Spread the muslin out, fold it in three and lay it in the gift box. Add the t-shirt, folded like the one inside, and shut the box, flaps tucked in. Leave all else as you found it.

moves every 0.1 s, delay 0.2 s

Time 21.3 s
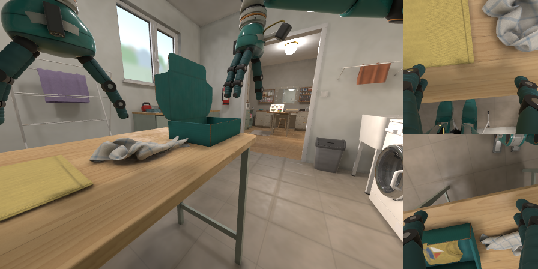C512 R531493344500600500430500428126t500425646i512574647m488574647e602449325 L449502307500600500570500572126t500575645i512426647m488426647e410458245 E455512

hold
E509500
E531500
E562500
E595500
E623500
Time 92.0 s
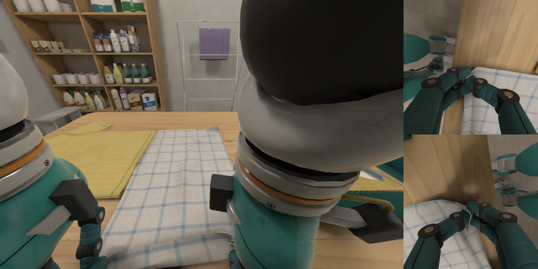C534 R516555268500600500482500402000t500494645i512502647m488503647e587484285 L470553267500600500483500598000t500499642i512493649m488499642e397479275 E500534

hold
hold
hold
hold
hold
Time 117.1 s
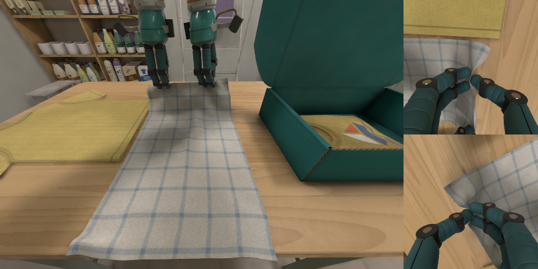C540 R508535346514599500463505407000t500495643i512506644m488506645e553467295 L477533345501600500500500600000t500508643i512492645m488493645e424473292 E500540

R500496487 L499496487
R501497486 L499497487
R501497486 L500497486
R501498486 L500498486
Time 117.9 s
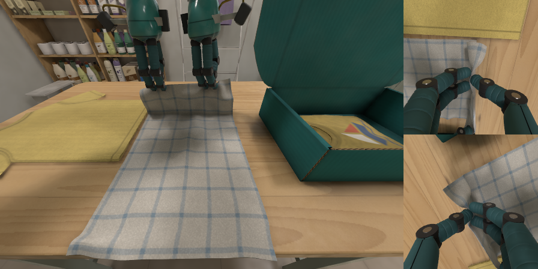C540 R508532334514599500463505407000t500495643i512506644m488506645e563465295 L477530333501600500500500600000t500508643i512492645m488493645e416472290 E500540

R502502486500495501500 L501502486501500500500
R503503486501493502500 L501502486
R503503486501492502500 L501503486502500500500
R502503487501492502500 L501504486
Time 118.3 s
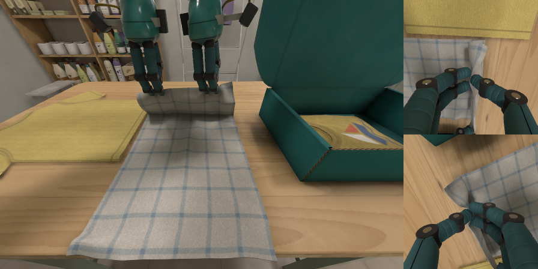C540 R508532328512599501469505405000t500495643i512506644m488506645e567464295 L477530327501600501500499600000t500508643i512492645m488493645e413473289 E500540

R502504487501492502500 L501504486502500500500
R503504486501492502500 L502504487502500500500
R503504486501493503500 L502505487
R502505487501494503500 L502505487501500500500
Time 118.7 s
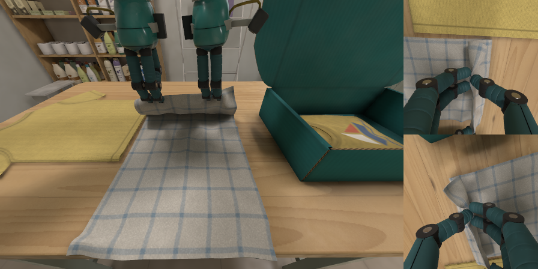C540 R509533322509600505480506402000t500495643i512506644m488506645e573465294 L478532321501600505500495600000t500508643i512492645m488493645e410474287 E500540

R502507488501495502500 L502506487502500500500
R502507488501495502500 L502507487
R503508488501495502500m500488495 L502508488502500500500
R503509489501495502500 L502509489
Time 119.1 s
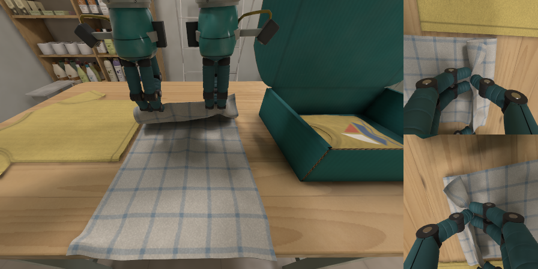C540 R510536316504600507489508401000t500495643i512506644m488506645e578466294 L479534315501600507500493600000t500508643i512492645m488493645e408475286 E500540

R502509489501496502500 L501509489501501500500
R501509490502497502500i500488495 L501510489501501500500
R501510490502497501500 L501510490502500500500
R501511491 L501511490502500500500
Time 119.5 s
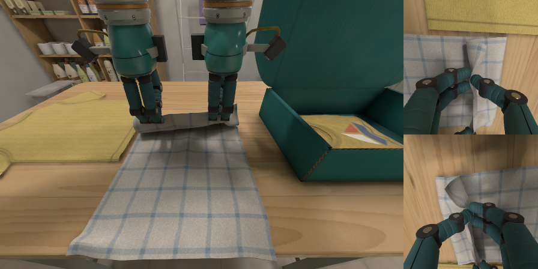C540 R511539312501600509495509401000t500495643i512506644m488506645e582468292 L479537311501600509500491600000t500508643i512492645m488493645e407478285 E500540

R501511491501498499500t500515492 L500511491e499503499
R500512492502498499500 L500511492501500500500
R500512493 L500512493502500500500
R501512493501499500500m500488494 L500512493
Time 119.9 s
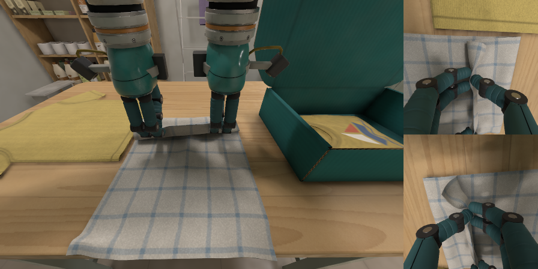C540 R511543307500599511498511401000t500495643i512505645m488506645e584471292 L480542307501599511501489599000t500508643i512492645m488493645e406480284 E500540

R501509495 L500509495
R500506497 L500506497
hold
L500501499501500500500
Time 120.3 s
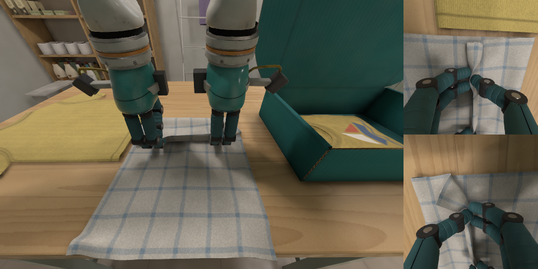C540 R511548304500599513500513401000t500495643i512505645m488506645e584474292 L480547304501599513501487599000t500508643i512492645m488493645e406482284 E500540

L500500500
hold
hold
hold
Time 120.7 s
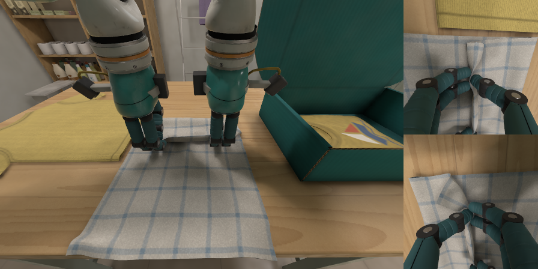C540 R511549304500599513500513401000t500495643i512505645m488506645e584474292 L480547304501599514501486599000t500508643i512492645m488493645e406483284 E500540

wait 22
R501500499499500500500 L500500500498500500500t500485492
R500500499498500500500t500505497i500497498m500497498 L500500499497500500500t500494496i500504498m500504498
R500501500497500500500t500487501i500514501m500513501 L500500499497500500500t500511501i500488501m500488501
R500501499497500500500t500474503i500525502m500524502 L500501499497500500500t500523502i500477502m500477502
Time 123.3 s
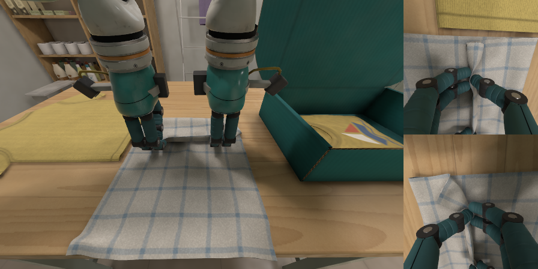C540 R511548304500599512500512401000t500495643i512505645m488506645e584474292 L480547304501599512501488599000t500508643i512492645m488493645e406483284 E500540

R500500499496500500500t500471503i500527502m500525502 L500501499496500500500t500525503i500475502m500475502
R500500499496500500500t500481501i500517501m500517501 L500500499496500500500i500484501m500483501
R500500499497500500500t500493500 L500500499497500500500t500507500m500493500
R500500499497500500500 L500500499497500500500
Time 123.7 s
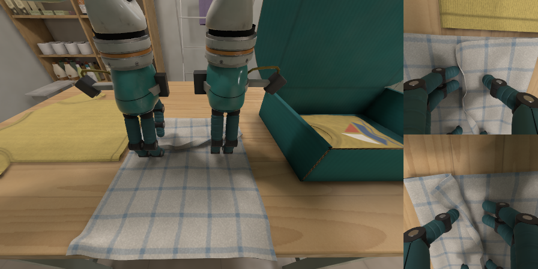C540 R511549304500600507500507400040t500470646i512528647m488528647e583475292 L480548303501600507501493600040t500529646i512472647m488472647e406483284 E500540

R500500499497500500500 L500500499497500500500
R500501499497500500500 L500500499497500500500
R500501499496500500500 L500501499497500500500
R500500499496500500500 L500501500497500500500
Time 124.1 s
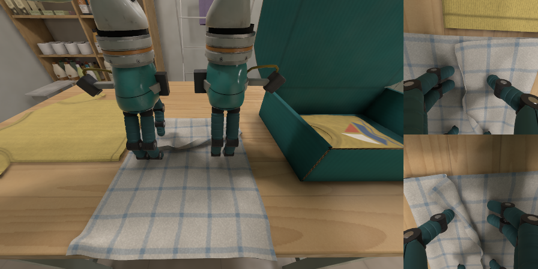C540 R511549303500600503500503400048t500467646i512532647m488532647e583475292 L480548302501600502501498600048t500533645i512468647m488468647e407483284 E500540

R499500499497500500500 L500500499496500500500
R499500499497500500500 L500500499497500500500
R500500499 L500500500498500500500
L500500500
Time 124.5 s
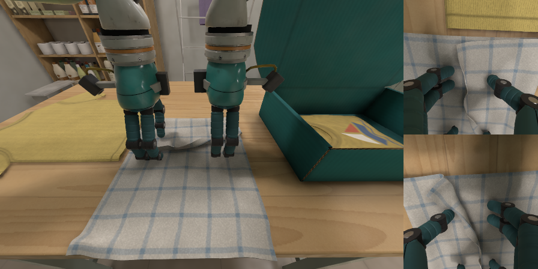C540 R511549303501600497500497400048t500467646i512532647m488532647e583475292 L480548302500600497501503600048t500533645i512468647m488468647e407483284 E500540

hold
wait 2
R502500500499499500500 L500500499
R504500499499497501500 L500501498499500500500
R506500499498496501500 L499501497498500500500
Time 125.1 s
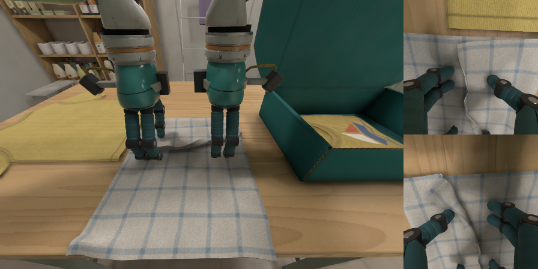C540 R511549302501600496500496400048t500467646i512532647m488532647e583476292 L480548302500600496501504600048t500533645i512468647m488468647e408483284 E500540

R508500498498495500500 L500500496498500500500
R508500497498495500500 L500500496498500500500
R508501495498494500500 L500500495498500500500
R507501494499495500500e506496498 L499500494
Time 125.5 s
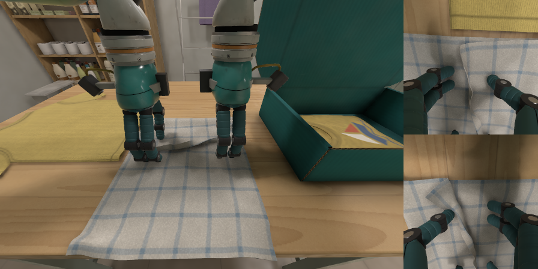C540 R514549302500600494506494400048t500467646i512532647m488532647e585475291 L480548301500600494501506600048t500533645i512468647m488468647e408484284 E500540

R507500494499495500500 L499500493
R506499494499495500500 L499500493499500500500
R505501493499496500500 L499501493
R505500494500497500500 L499500493
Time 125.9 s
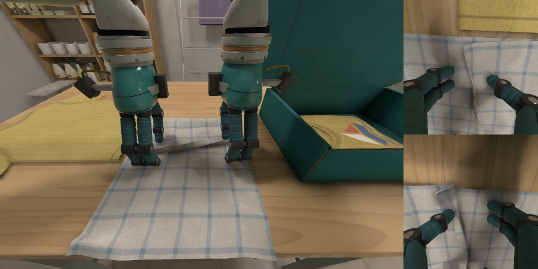C540 R517549299500600492514492401048t500467646i512532647m488532647e588474290 L480548298501600493501507600048t500533645i512468647m488468647e407484284 E500540

R505500493500497500500 L499500492
R505500493499497501500 L499500492
R505500493499497501500 L500500493
R505500493500498500500 L500500493
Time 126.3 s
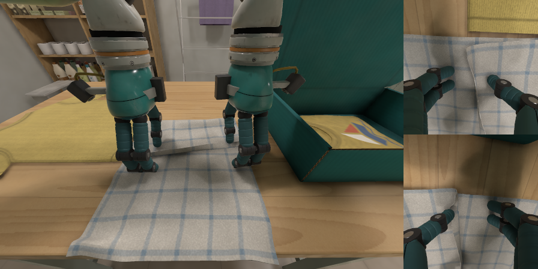C540 R519549296501600492519492402048t500467646i512532647m488532647e590474289 L479548295501600492501508600048t500533645i512468647m488468647e406484283 E500540

R505500493500498500500 L500500493
R505500493500498500500 L499500493
R504500493500498500500 L499500493
R504500492 L500500493
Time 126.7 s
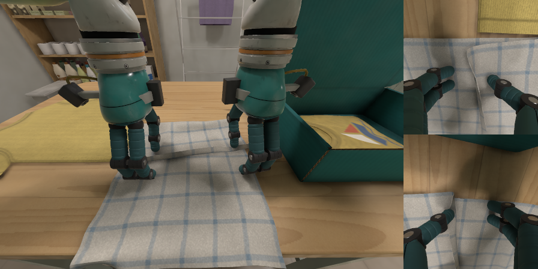C540 R521549293500600491523491403048t500467646i512532647m488532647e593474288 L479548292501600492501508600048t500533645i512468647m488468647e405485283 E500540

R504500492500499500500 L500500493
R504500492 L499500492
R504500493500499500500 L499500493
R503500495 L500500495
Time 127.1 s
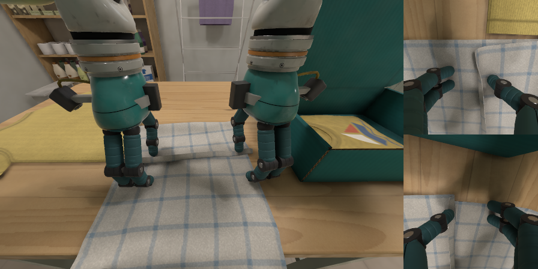C540 R523549290500600491525491404048t500467646i512532647m488532647e595474287 L479548289501600492501508600048t500533645i512468647m488468647e405485282 E500540

R502500497 L500500497
L500500498
R500500499
hold
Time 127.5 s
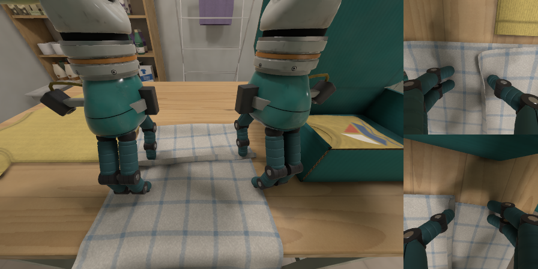C540 R524549288500600491526491404048t500467646i512532647m488532647e597474286 L479548286500600492501508600048t500533645i512468647m488468647e404485282 E500540

hold
R499497501500501500500 L500497501499500500500
R498493503499503500500 L500494503
R497490505499506499500 L500491505499500500500
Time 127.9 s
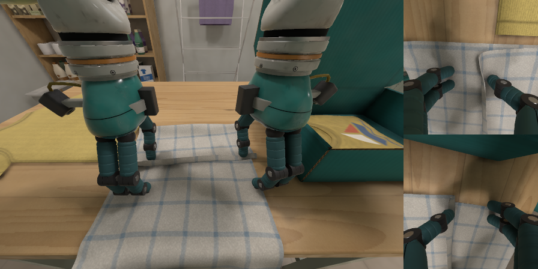C540 R524549287500600491526491404048t500467646i512532647m488532647e597474286 L479548286500600491501509600048t500533645i512468647m488468647e404485282 E500540

R497490507498507499500 L500491506499500500500
R496493510498507499500 L500493509498500500500
R495497513499506500500 L499496513
R495499514499505500500 L499498514498500500500
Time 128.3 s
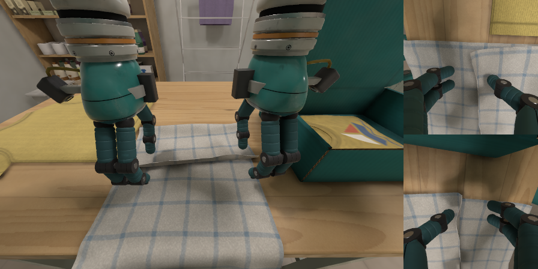C540 R523545290500599489517489402048t500467646i512532647m488532647e596472287 L479544288500599490501510599048t500533645i512468647m488468647e404483282 E500540

R495499514499504500500 L499499514
R495499514499503499500 L499500514
R496499514499503499500 L498499514499500500500
R496500513499503500500 L498499514
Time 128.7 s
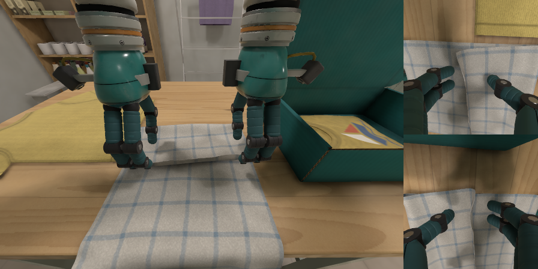C540 R521544296500599487510487401048t500467646i512532647m488532647e593472288 L478544294500599487501513599048t500533645i512468647m488468647e405482283 E500540

R496500514499503500500 L498500514
R496500514500503500500 L499500514
R495500514500503500500 L499500513
R496502513500503500500 L499503512
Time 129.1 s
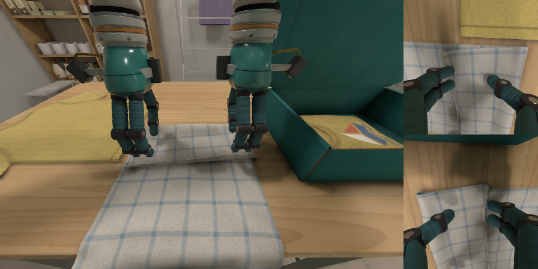C540 R519544302500599486506486401048t500467646i512532647m488532647e590473290 L477543301500599486501514599048t500533645i512468647m488468647e406482284 E500540

R497504513500503499500 L498505511
R497508511 L498508509
R498510508501501500500 L499510507
R499509504 L500509504
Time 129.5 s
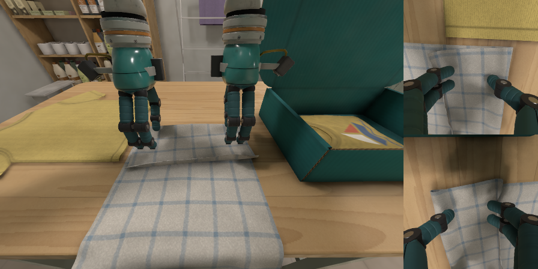C540 R517546308501599485501485401048t500467646i512532647m488532647e586473291 L477545306500599486501514599048t500533645i512468647m488468647e408482285 E500540

R500506502500501500500 L500506502500500500500
hold
hold
hold
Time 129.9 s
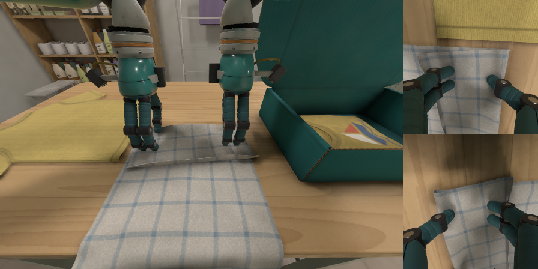C540 R517549310500599486500486401048t500467646i512532647m488532647e585475291 L477548307500599486501514599047t500532645i512468647m488468647e408483285 E500540

R500500502 L500501502t500501501
R500500505 L501501504
R500500508 L501501507t500502501
R501500510 L500501510t500503501
R500500510 L500501511t500504501
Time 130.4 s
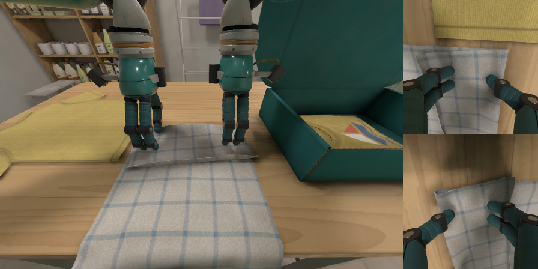C540 R517549310500599486500486401048t500467646i512532647m488532647e584475291 L477548308500599486501514599046t500531645i512468647m488468647e409483285 E500540

R500500510 L500501511
R500500510 L500501510t500504501
R500500510 L500501510t500505501
R500500510 L500502511
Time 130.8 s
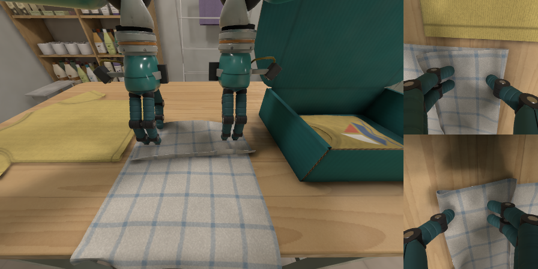C540 R517549315501599486500486401048t500467646i512532647m488532647e583475292 L477548312500599486501514599046t500531645i512468647m488468647e411483286 E500540

R500500511 L500502511t500505500
R500500511 L500502511
R500500510 L500502510
R500500508 L501502508
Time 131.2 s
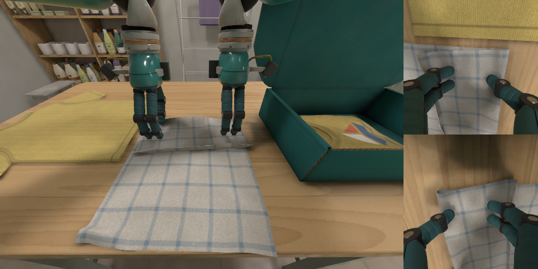C540 R517550318501599486500486401048t500467646i512532647m488532647e581476292 L477548316500599486501514599047t500532646i512468647m488468647e413483287 E500540

R500500505 L500502505
hold
hold
L500502501
